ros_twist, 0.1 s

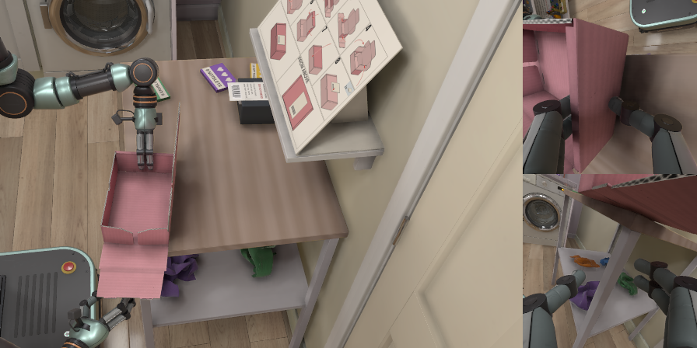R 327 -257 722, 53 84 -9, 79 -46 40, 60, tips 0 -39 145, 12 37 147, -12 38 146. L 426 50 826, -6 -58 -81, 9 80 -59, 6, tips 0 7 139, 12 -16 144, -12 -17 144. Base. Camera 421 -941 1967, 20 62 -76, 98 -19 10

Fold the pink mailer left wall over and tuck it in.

right_twist: {linear: {x: 0.000, y: 0.000, z: 0.000}, angular: {x: 0.00, y: 0.00, z: 0.00}}
right_gripper: {position: 0.060}
right_thumb: {thumb_x: 0.000, thumb_y: 0.000, thumb_z: 0.000}
right_index: {index_x: 0.000, index_y: 0.000, index_z: 0.000}
right_middle: {middle_x: 0.000, middle_y: 0.000, middle_z: 0.000}
left_twist: {linear: {x: -0.011, y: 0.098, z: -0.002}, angular: {x: 0.44, y: 0.01, z: 0.32}}
left_gripper: {position: 0.000}
left_thumb: {thumb_x: 0.000, thumb_y: -0.016, thumb_z: -0.010}
left_index: {index_x: 0.000, index_y: 0.011, index_z: -0.008}
left_middle: {middle_x: 0.000, middle_y: 0.016, middle_z: -0.007}
cmd_vel: {linear: {x: 0.000, y: 0.000}, angular: {z: 0.00}}
